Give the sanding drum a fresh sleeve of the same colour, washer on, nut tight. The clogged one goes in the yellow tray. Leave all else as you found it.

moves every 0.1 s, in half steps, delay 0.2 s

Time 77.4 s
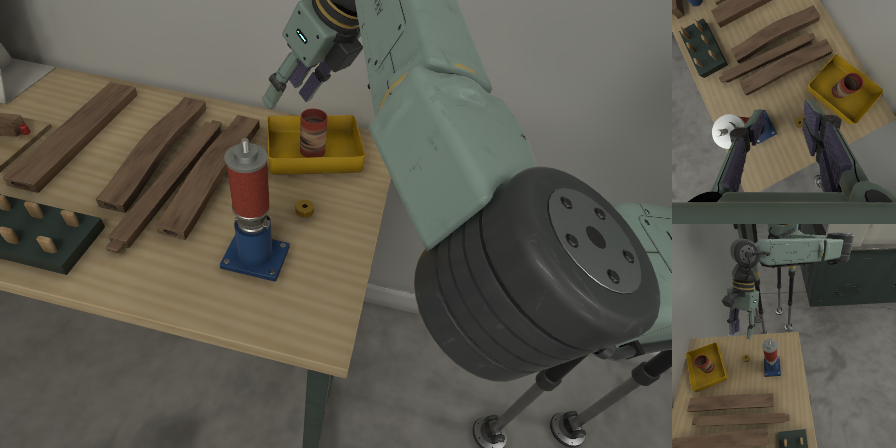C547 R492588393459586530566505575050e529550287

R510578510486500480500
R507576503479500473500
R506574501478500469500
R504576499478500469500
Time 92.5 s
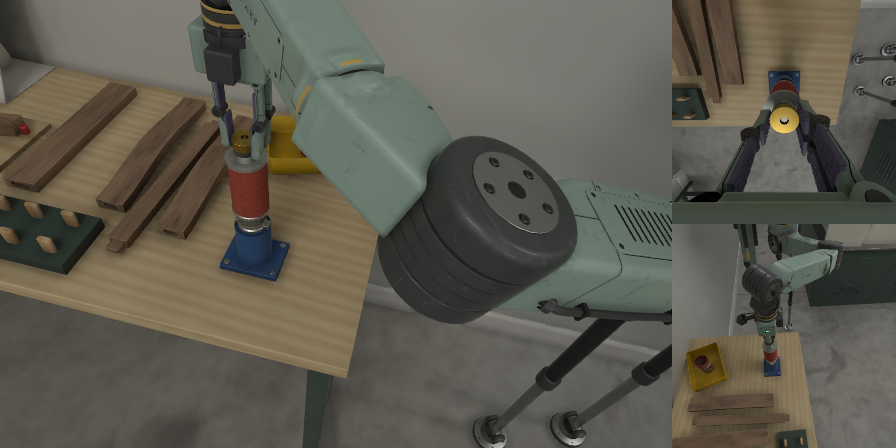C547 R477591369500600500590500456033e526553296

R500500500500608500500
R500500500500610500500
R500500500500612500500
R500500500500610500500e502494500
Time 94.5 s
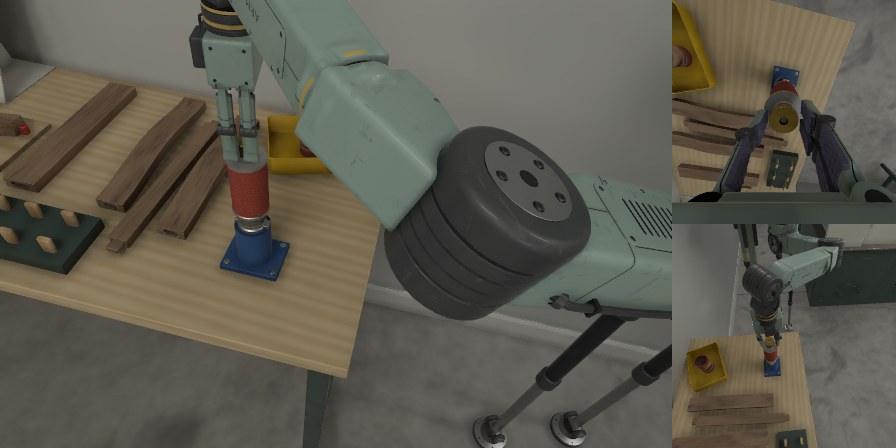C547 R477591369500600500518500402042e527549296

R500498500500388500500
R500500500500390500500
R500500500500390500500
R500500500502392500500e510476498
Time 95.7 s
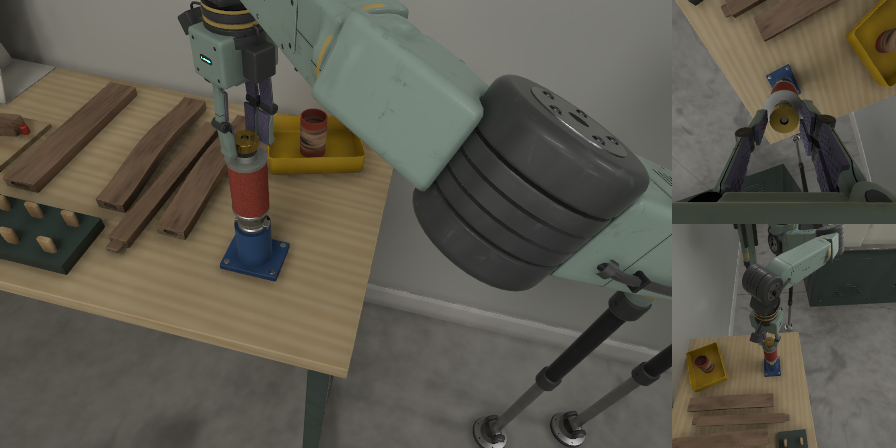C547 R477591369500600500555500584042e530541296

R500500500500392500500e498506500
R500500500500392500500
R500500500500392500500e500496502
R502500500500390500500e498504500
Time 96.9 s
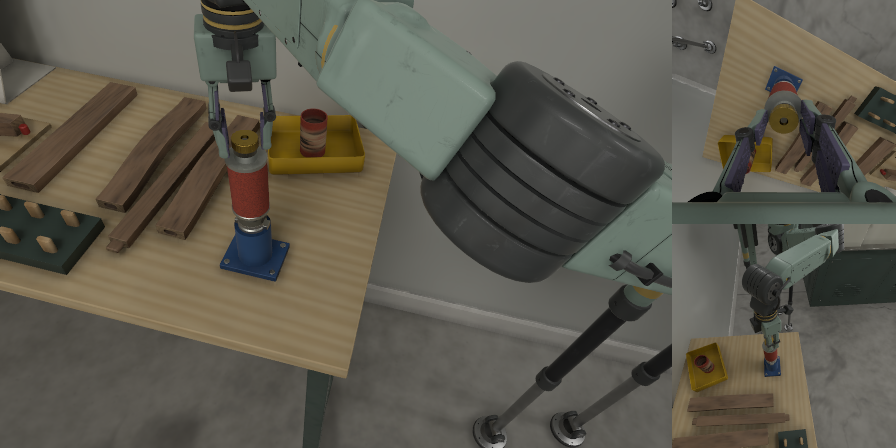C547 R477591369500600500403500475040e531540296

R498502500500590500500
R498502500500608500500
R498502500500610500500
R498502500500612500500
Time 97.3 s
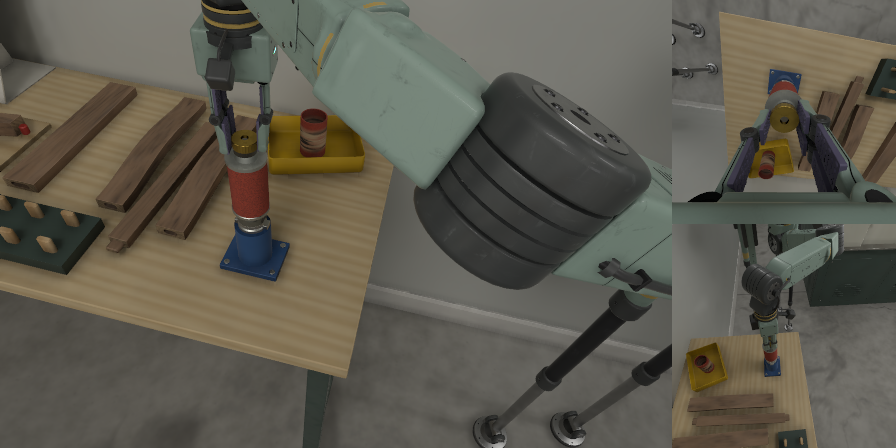C547 R477591369500600500404500528033e529542296

R498502500500614500500
R498502500500612500500
R498502500500610500500
R498502500500610500500
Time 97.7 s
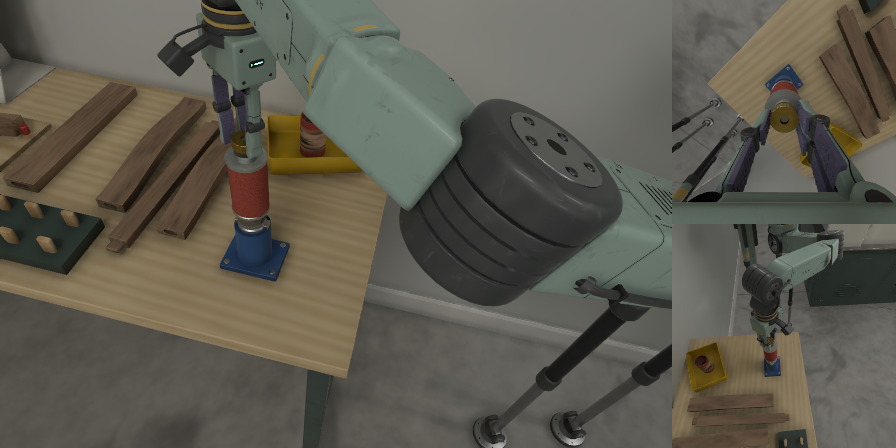C547 R477591369500600500447500585033e528545296

R498502500500612500500
R498502500500612500500
R498502500500612500500
R500502502500610500500
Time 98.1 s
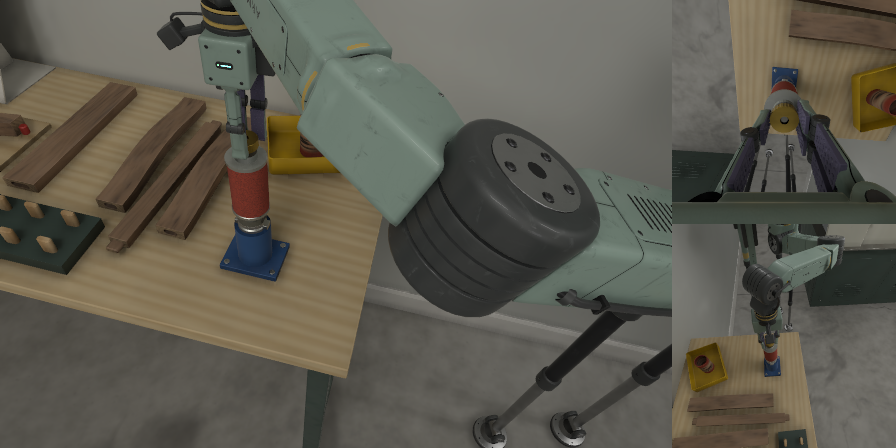C547 R477591369500600500526500597033e527549296

R500502502500610500500
R500502502500610500500
R500502500500610500500e500498500
R500502500500612500500
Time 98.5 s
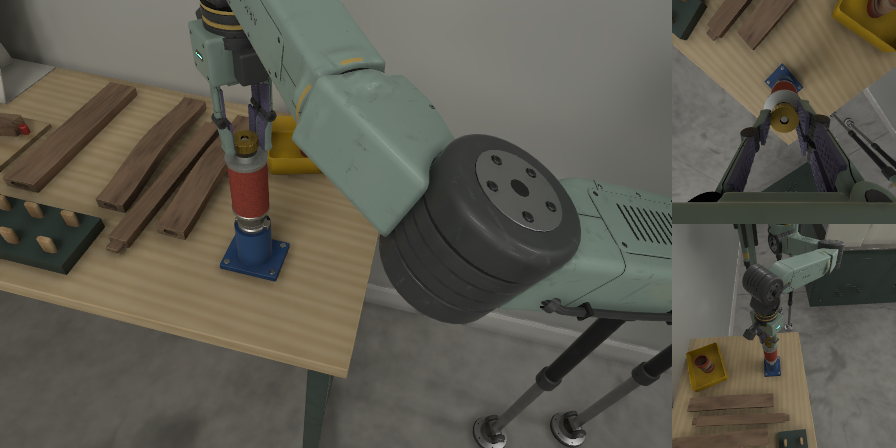C547 R477591369500600500593500538033e526552296

R500502500500610500500
R500502500500610500500
R500502500500610500500e502496500
R500502500500608500500e506486497
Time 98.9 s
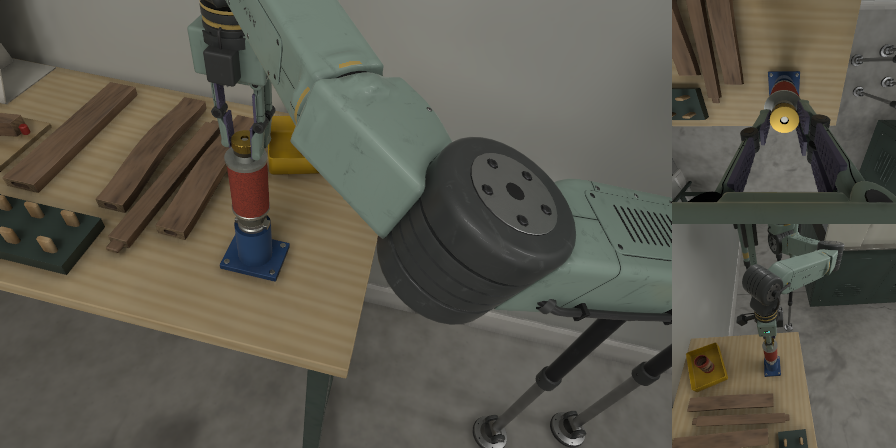C547 R477591369500600500590500456033e525553296

R500502500500612500500
R500502500500610500500
R500502500500610500500
R500502500500610500500e504494497
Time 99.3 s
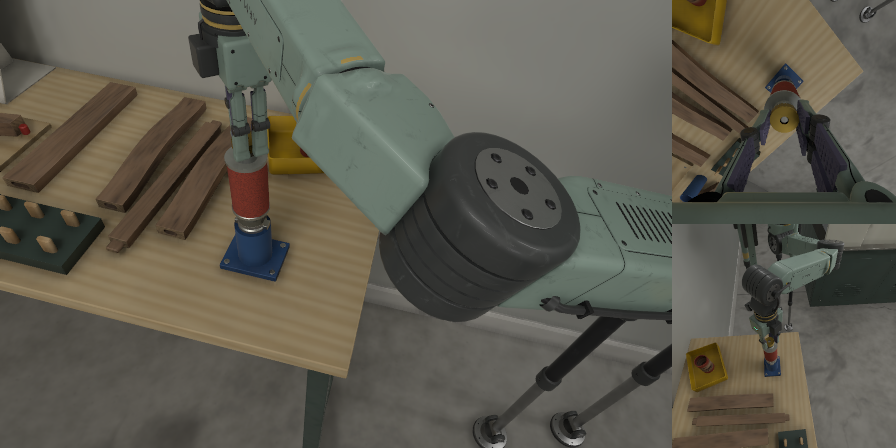C547 R477591369500600500530500404033e526552296

R500502500500610500500
R500502498500612500500
R500502498500602500500
R500500498500564500500
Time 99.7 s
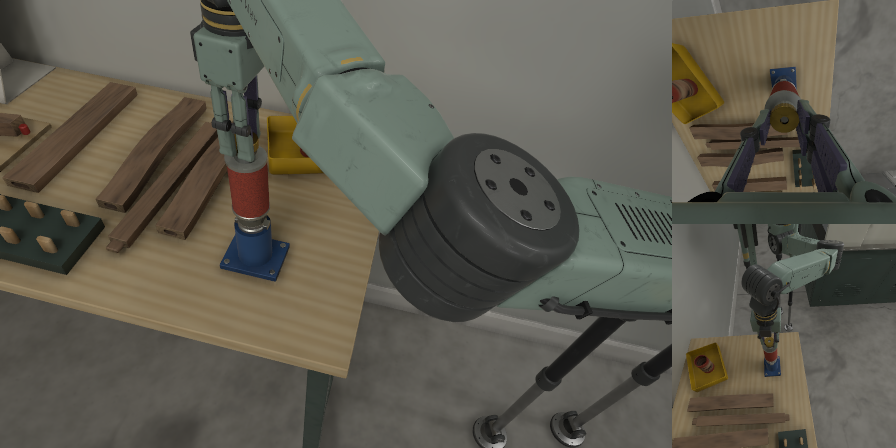C547 R477591369500600500459500409033e526552296

R500500498500522500500
hold
hold
R500500498500494500510
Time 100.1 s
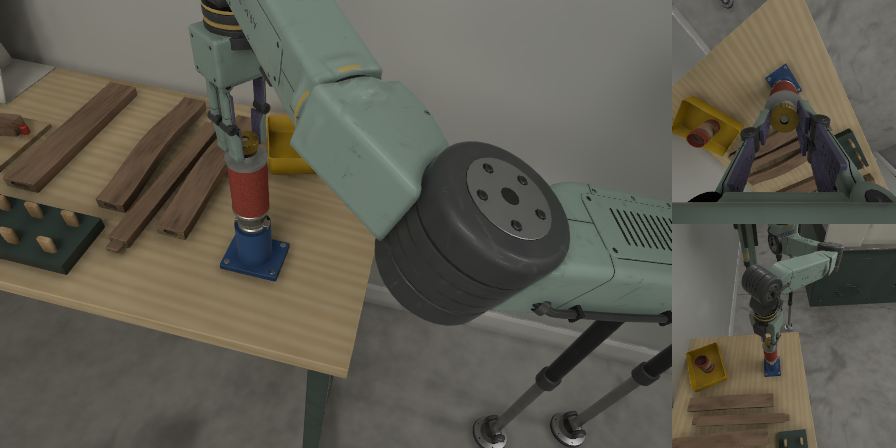C547 R477591369500600500427500431033e525554296

R500500498500482500509
R500500498500446500500
R500500502500410500500
R500500502500392500500
R500500500500390500500
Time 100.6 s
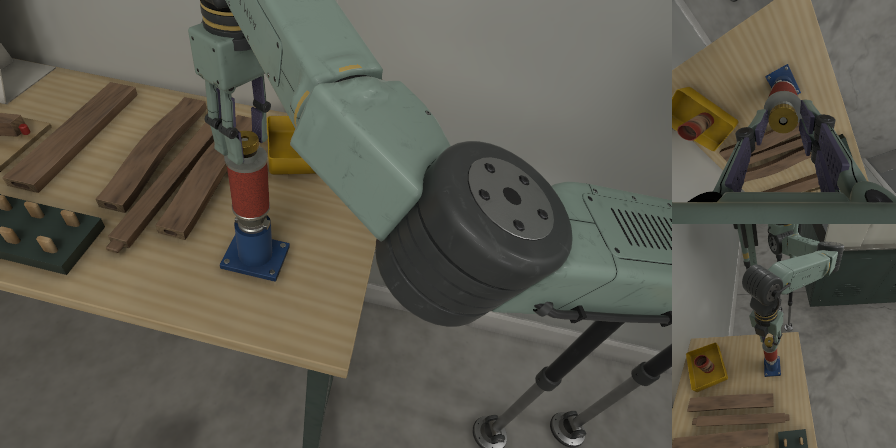C547 R477591369500600500449500414042e526552296

R500500500500390500500
R500500500500390500500e508478497
R500500500500392500500
R500498500500392502500
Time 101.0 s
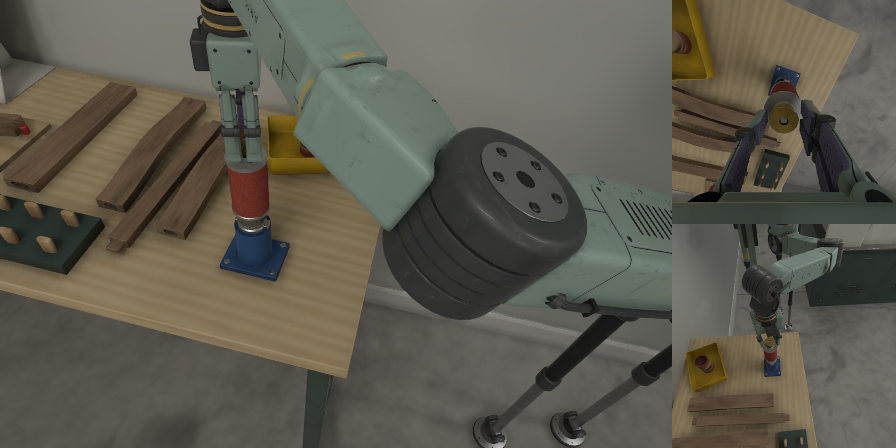C547 R477591369500600500529499404042e527549296

R500500500500392500500
R500500500502390500500
R500500500500392500500
R500498500500390500500
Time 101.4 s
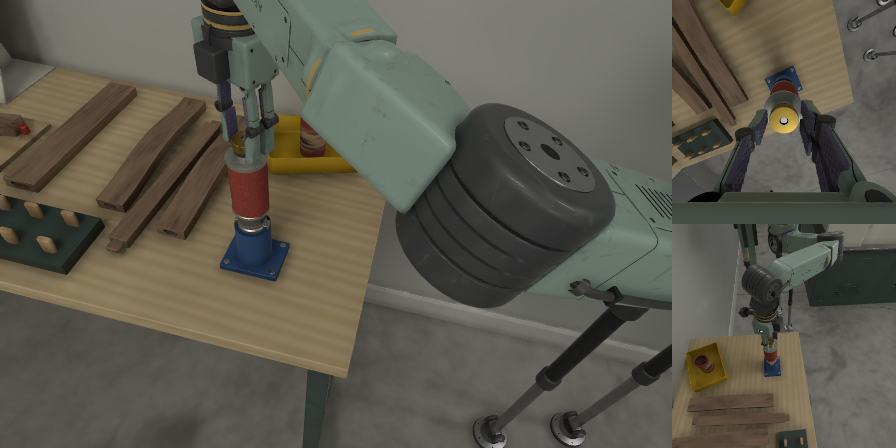C547 R477591369500600500590500456042e528545296

R500500500500392500500
R500500500500390500500e502498500
R500500500500390500500
R500500500500392500500
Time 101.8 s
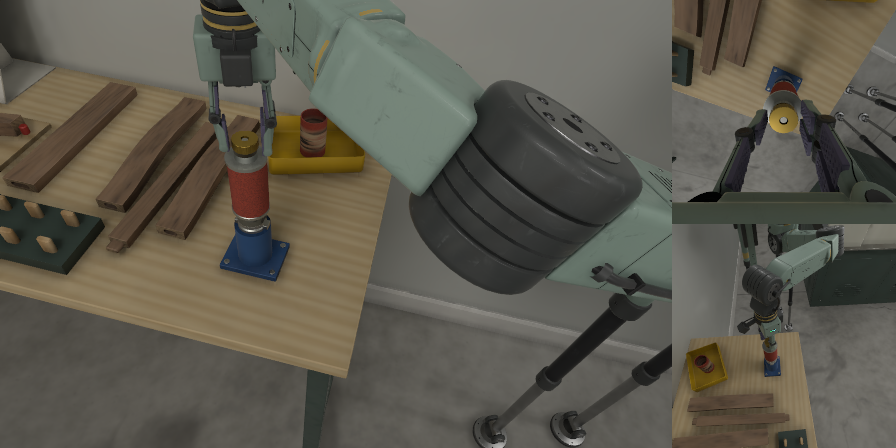C547 R477591369500600500597500526042e529542296

R500500500500390500500e498504500
R500500500500390500500
R498502500500388500500
R500498500500392500500e498504498
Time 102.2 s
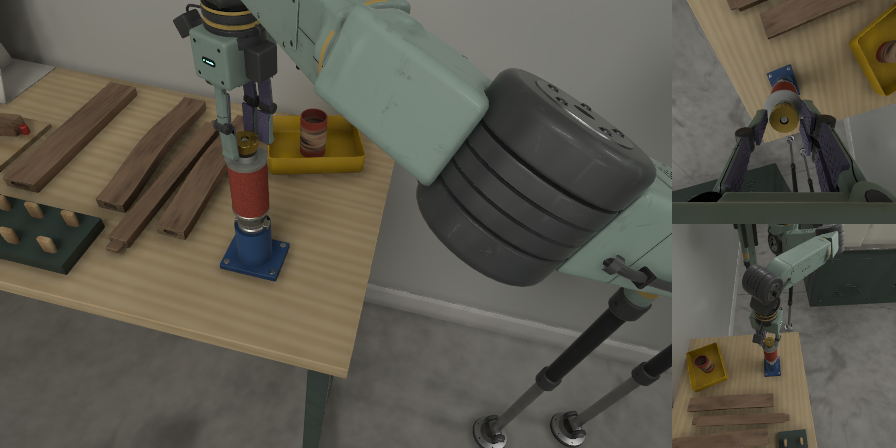C547 R477591369500600500547500588042e530541296

R502498500500392500500
R500502498500390500500e500500500
R500500500500392500500e496508501
R500500500500392500500
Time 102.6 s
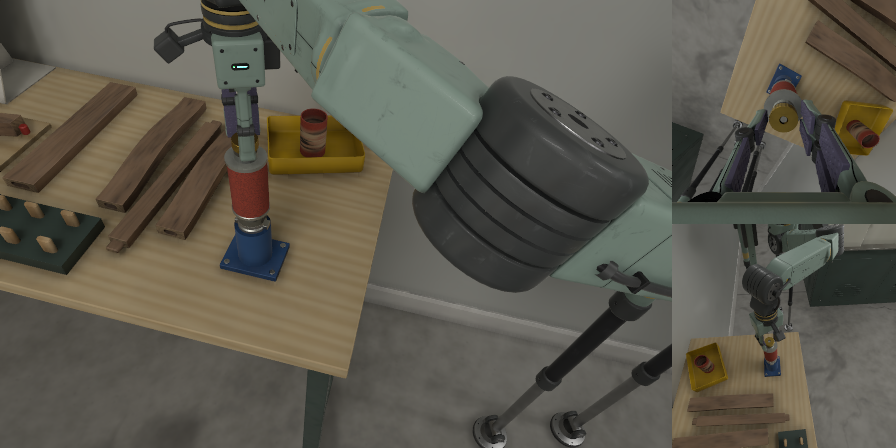C547 R477591369500600500457500590042e530541296

R500500500500390500500e500494502
R500500500500390500500e498504500
R500500502500390500500
R500502500500400498460
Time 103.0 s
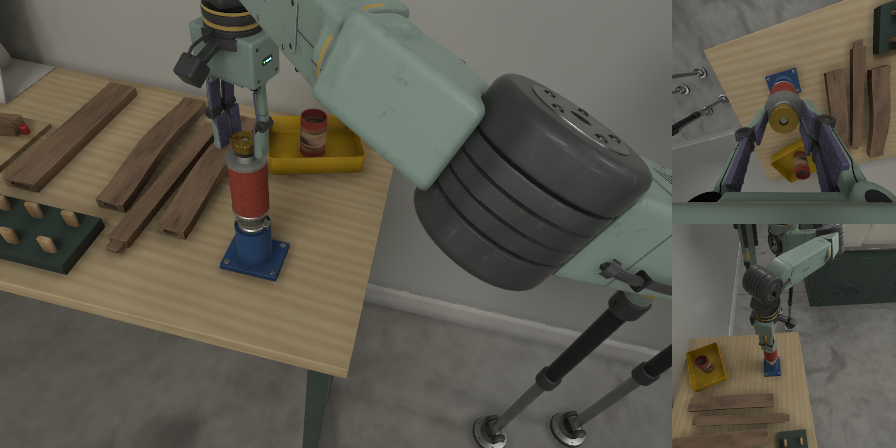C547 R477591369500600500408500540042e530541296

R500498500500440500460
R500498500500494500460
R500500500500550500463
R498500500500590500500
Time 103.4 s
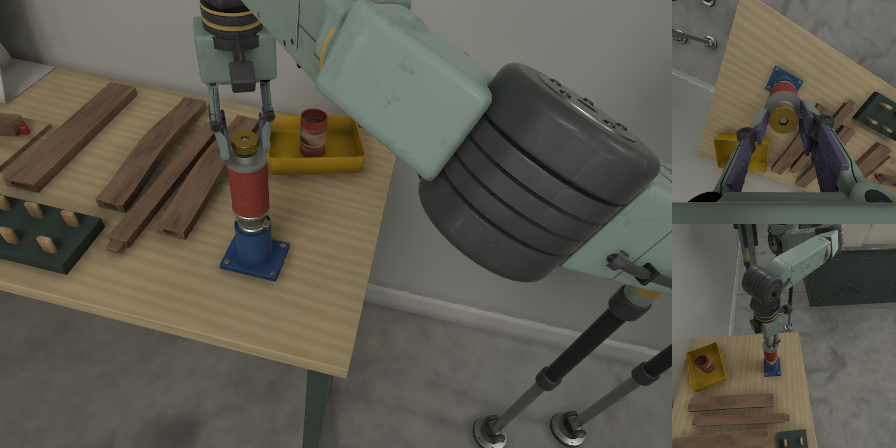C547 R477591369500600500403500475034e530540297

R498502500500608500500
R498502500502608500500
R498502500502610500500e489528496
R498502500500610500500
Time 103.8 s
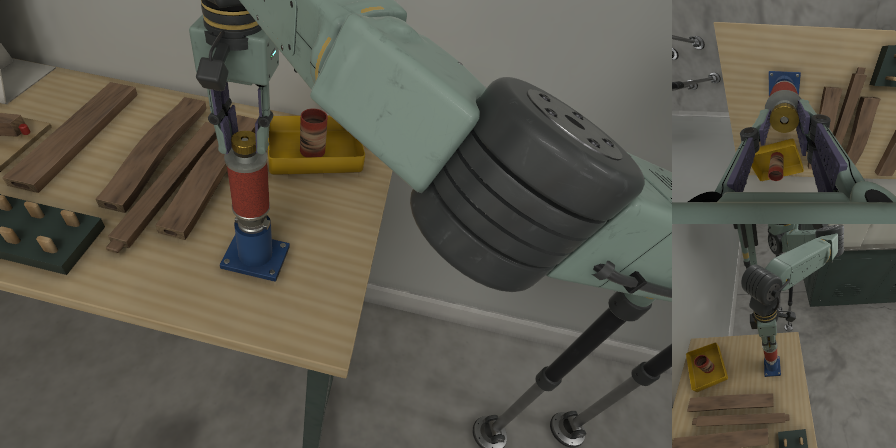C547 R477591369500600500408500539033e529544296

R498502500500610500500
R498502500500612500500
R498502500500610500500
R500502500500610500500
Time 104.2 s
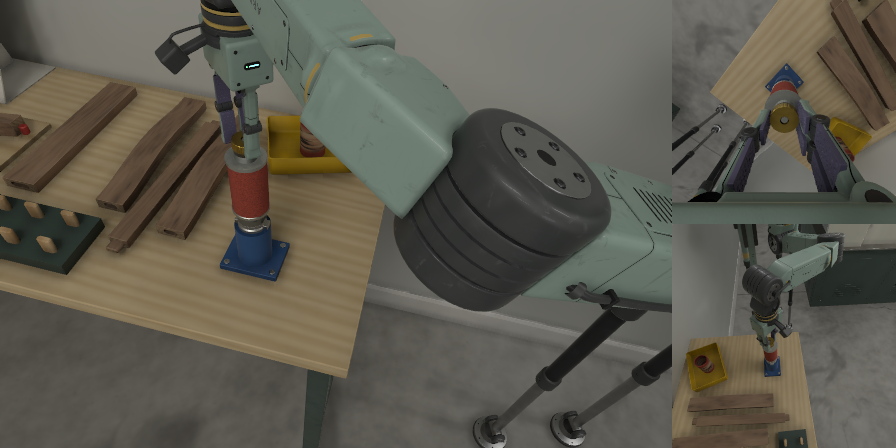C547 R477591369500600500457500590033e527547296

R500502500500608500500
R500502502500612500500
R500502502500608500500
R500502500500610500500
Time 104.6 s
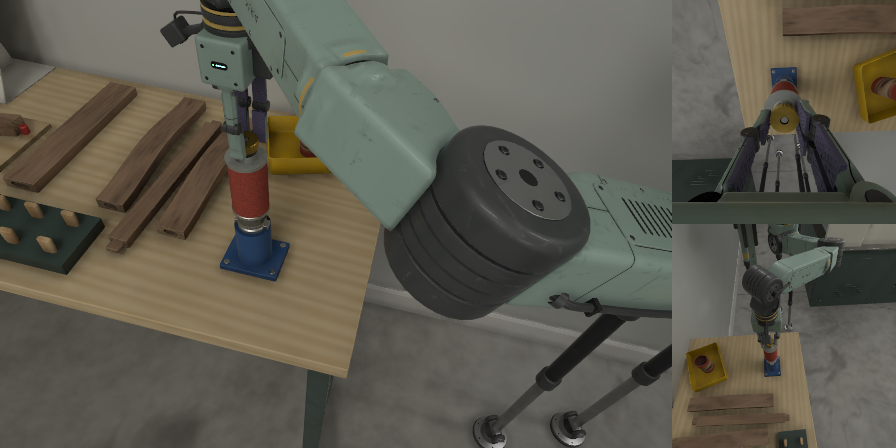C547 R477591369500600500546500589033e526551296

R500502500500610500500e502498498
R500502500500608500500
R500502500500610500500
R500502500500610500500
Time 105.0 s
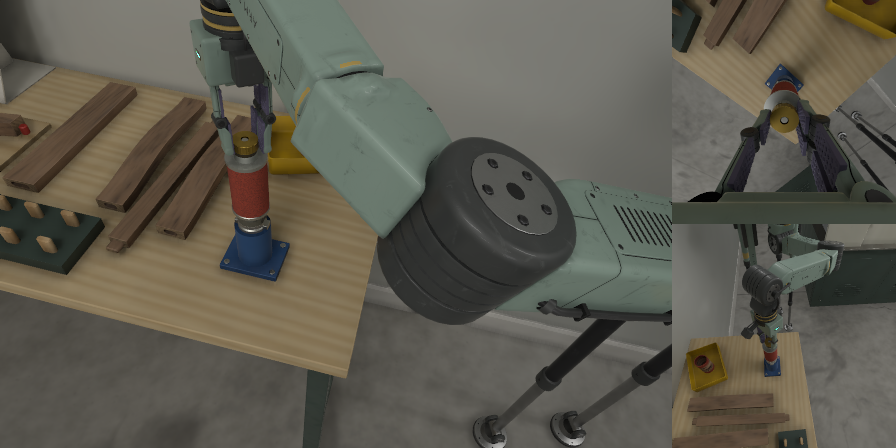C547 R477591369500600500597500526033e526552296

R500502500500610500500e500500500
R500502500500610500500e506484497
R500502500500610500500
R500502500500610500500
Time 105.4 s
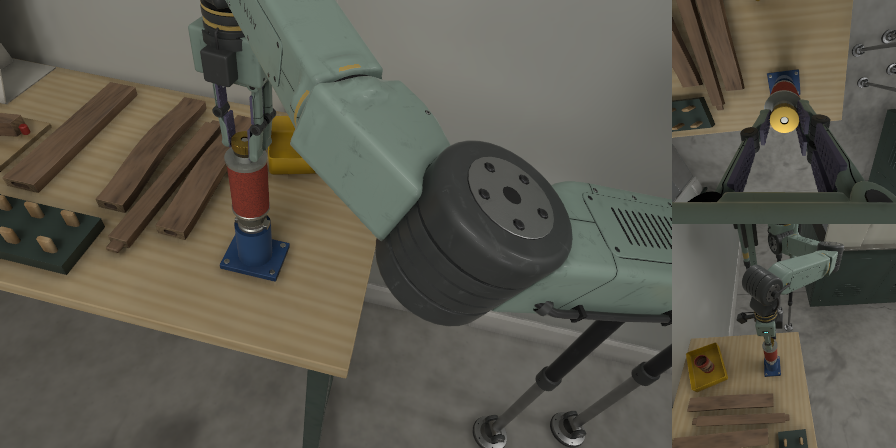C547 R477591369500600500590500456033e526553296

R500502500500610500500
R500502500500610500500e500500500
R500502500500610500500e504490497
R500502500500610500500
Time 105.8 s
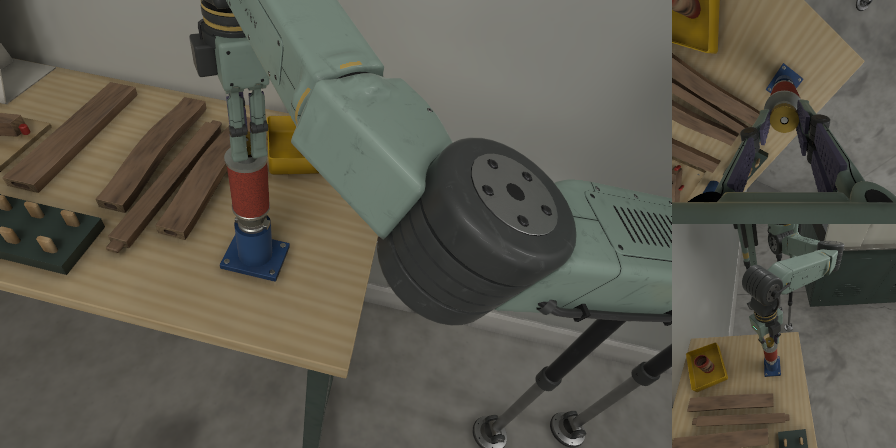C547 R477591369500600500518500402033e526552296

R500502498500610500500
R500502498500602500500
R500500500500564500500
hold
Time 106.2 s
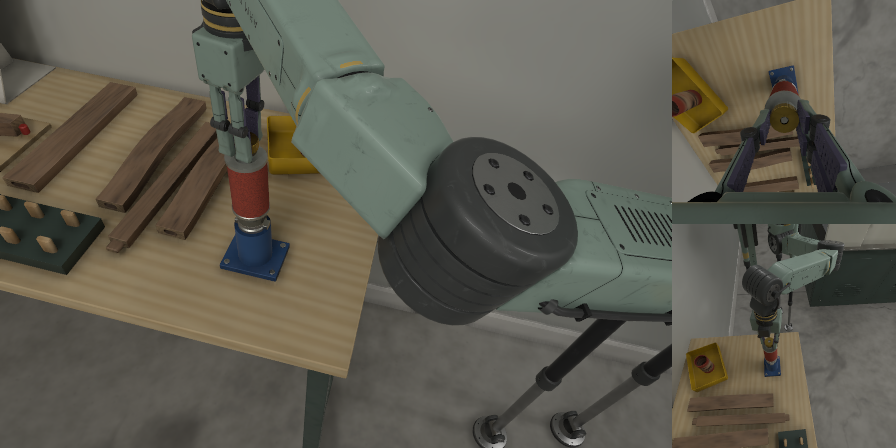C547 R477591369500600500448500414033e526553296

hold
hold
R500500498500494500510
R500500498500482500509
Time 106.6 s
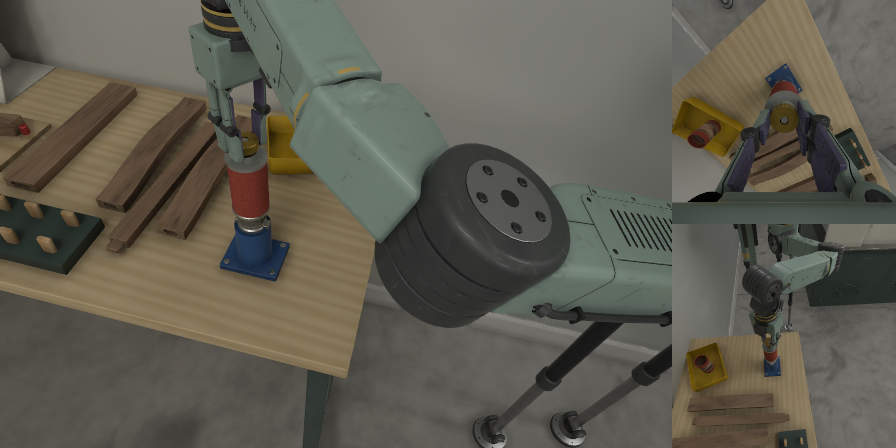C547 R477591369500600500427500432033e525554296

R500500500500446500500
R500500502500410500500
R500500500500394500500
R498500500500390500500
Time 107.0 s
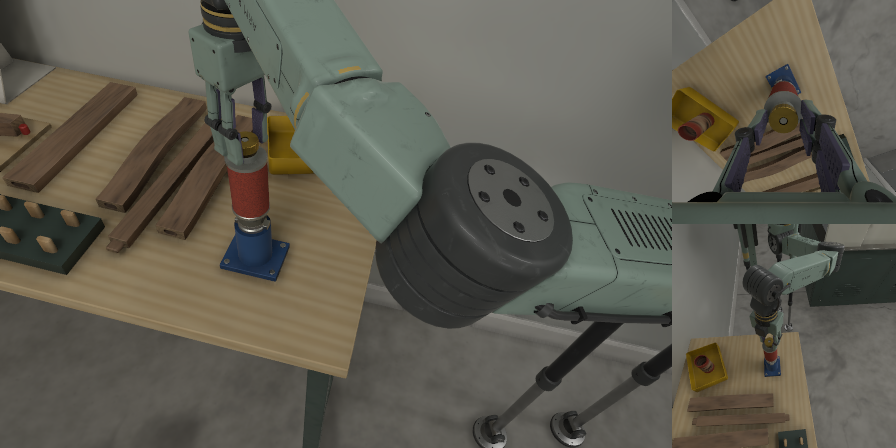C547 R477591369500600500449500414042e526552296

R500500500500390500500
R500500500500390500500
R500500500500388500500
R500500500502388500500
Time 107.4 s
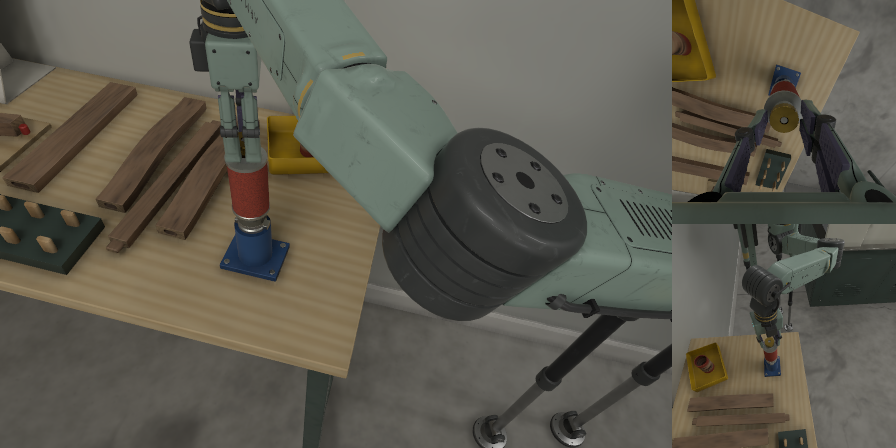C547 R477591369500600500527500404042e527549296

R500500500500392500500
R500500500500390500500
R500498502500390500500
R500500500500390500500
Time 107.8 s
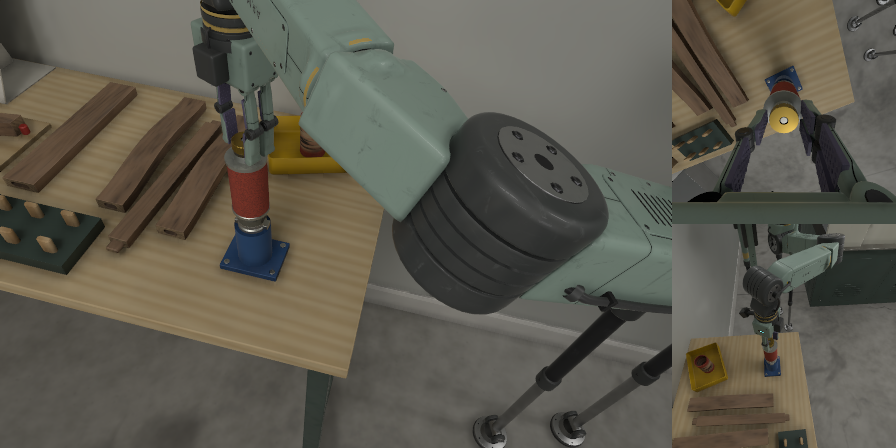C547 R477592369500600500584500447042e528547296

R500500500500392500500
R500500500500390500500
R500500500500388500500e502496500
R500500500500390500500
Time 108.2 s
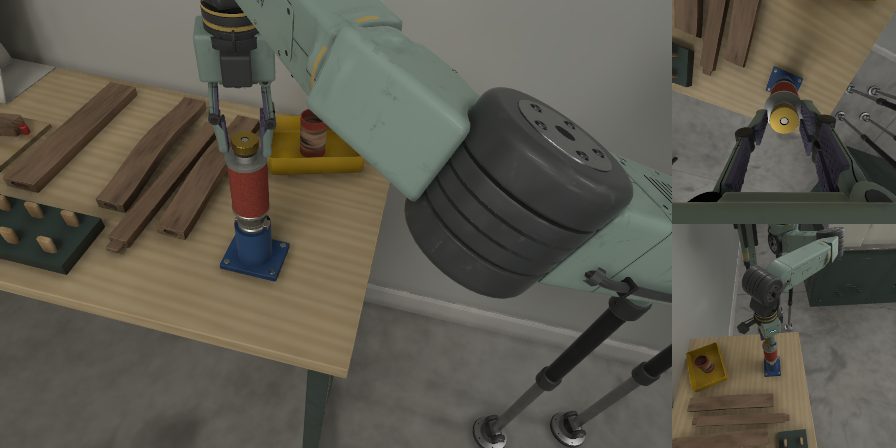C547 R477591369500600500594500535042e529542296

R500500500500392500500e502494502
R500498500500390500500e500504498
R500500500500388500500
R500502498500390500500e502494500
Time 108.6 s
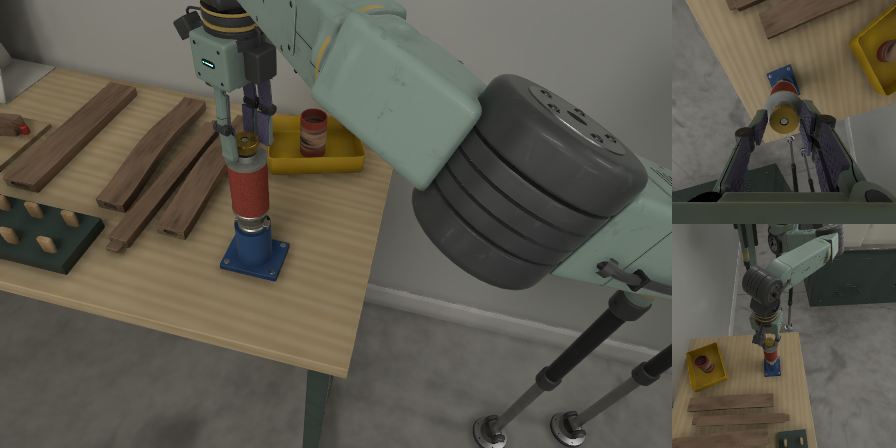C547 R477591369500600500537500593042e529542296

R500500500500390500500e498504498
R500500500500390500500
R500500500500390500500e500502500
R502498500500390500500e498506498
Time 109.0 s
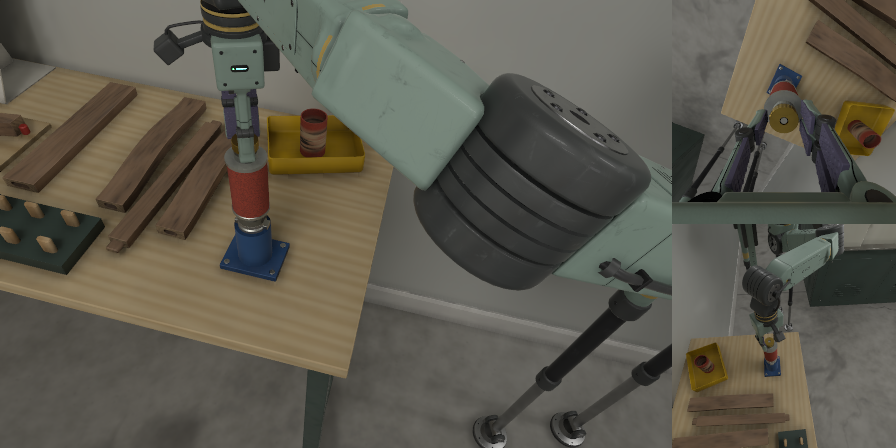C547 R477591369500600500467500594042e530542296

R500500500500390500500
R500500500500390500500
R500500500500390500500
R500500500500400500460
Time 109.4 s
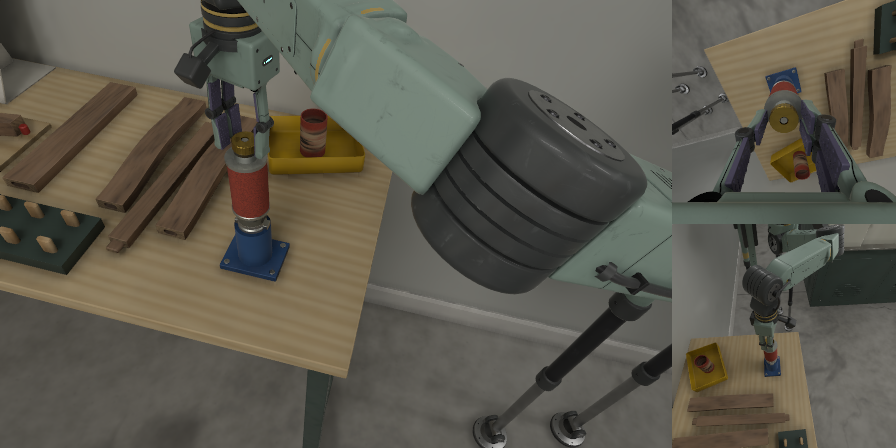C547 R477591369500600500408500539042e530541296

R500500500500442500460
R500500502500494500460
R500500500500550500500
R498500500500592500500
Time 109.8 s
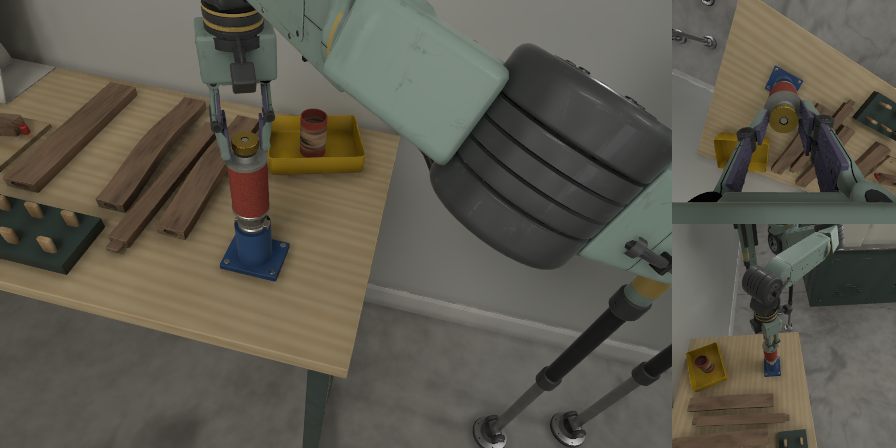C547 R477591369500600500403500474036e532537297

R498500500500610500500
R498500500500612500500
R498500500502612500500
R498500500500612500500
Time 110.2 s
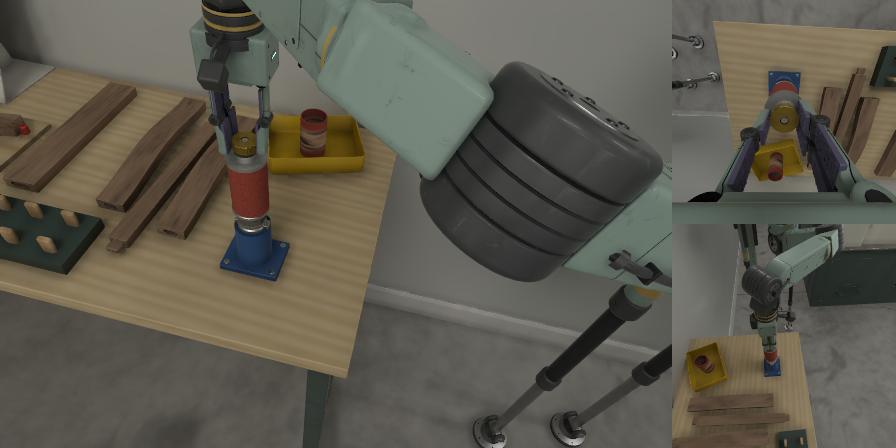C547 R477591369500600500404500529033e530540296

R498500500500610500500
R498500500500612500500
R498500500500612500500
R498500500500612500500
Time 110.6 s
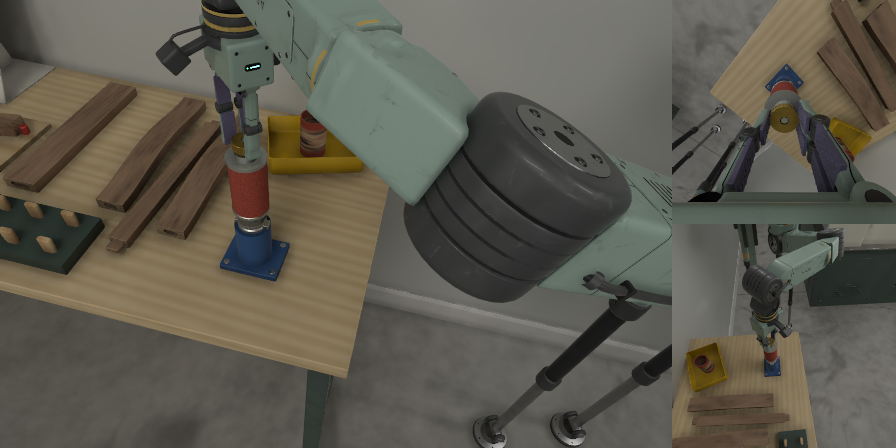C547 R477591369500600500456500590033e528544296

R500500500500610500500e492526499
R500500502500610500500
R500500502500614500500
R500500502500610500500
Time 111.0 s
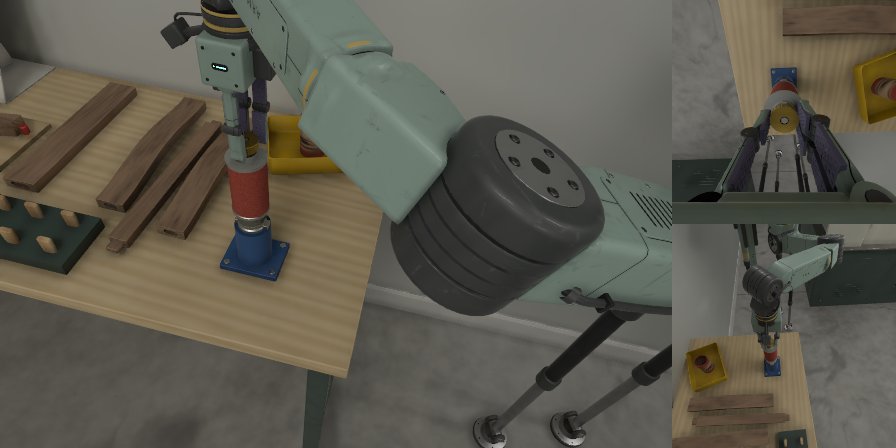C547 R477591369500600500547500588033e526550296

R500500500500608500500
R500500500500608500500
R500500500500610500500e500500500
R500500500500610500500e504488499
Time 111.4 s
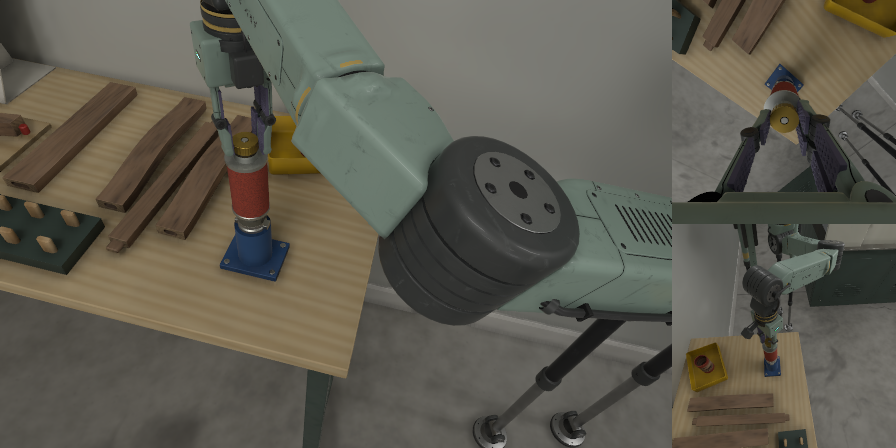C547 R477591369500600500597500524033e526553296

R500500500500610500500
R500500500500610500500
R500500500500612500500
R500500500500612500500e504492497
